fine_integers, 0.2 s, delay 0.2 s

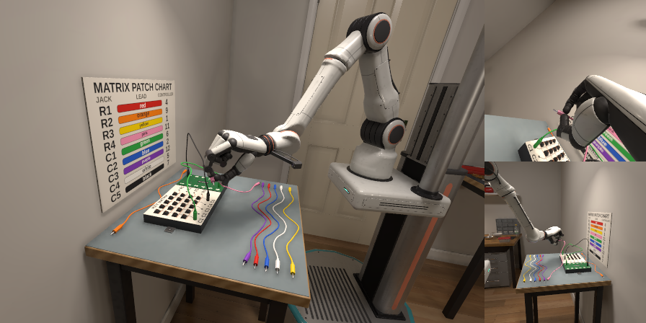R 673 315 158, 64 33 -69, 52 47 71, 0, tips 25 53 154, 26 76 156, 9 64 89, -15 61 79, -31 60 72. Base. Camera 587 861 413, 0 -94 -34, -100 -3 9
67305,31548,15778,11106,22672,8675,0,2527,5297,15413,2638,7642,15575,922,6446,8868,-1465,6112,7910,-3141,5981,7179,0,0,0

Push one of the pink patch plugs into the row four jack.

68621,28800,17654,7574,22535,9348,0,2814,7575,14116,3138,5531,14077,921,6455,8872,-1499,6153,7863,-3076,5973,7179,-1,8,0
